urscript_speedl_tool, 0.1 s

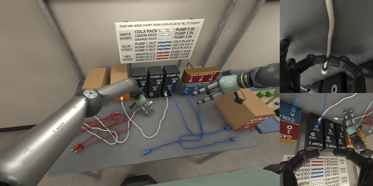R 327 409 401, -44 75 49, -74 1 -67, 25, tips 0 -22 129, 23 103 129, 0 21 130, -23 103 129. L 33 728 514, 34 93 12, -59 11 80, 0, tips 0 11 129, 23 -79 145, 0 -6 132, -23 -76 146. Base. Camera 741, 0 75 67, 100 0 0

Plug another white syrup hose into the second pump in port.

speedl(in_tool([0.000, 0.000, 0.000, 0.00, 0.00, 0.00]), a=5) # right
rq_move(204) # right
set_thumb([0.000, 0.000, 0.000]) # right
set_index([0.000, 0.000, 0.000]) # right
set_middle([0.000, 0.000, 0.000]) # right
set_ring([0.000, 0.000, 0.000]) # right
speedl(in_tool([0.004, 0.003, -0.002, 0.00, 0.00, 0.00]), a=5) # left
rq_move(255) # left
set_thumb([0.000, 0.000, 0.000]) # left
set_index([0.000, 0.015, 0.010]) # left
set_middle([0.000, 0.000, 0.000]) # left
set_ring([0.000, -0.010, 0.001]) # left
set_base([0.000, 0.000, 0.00])
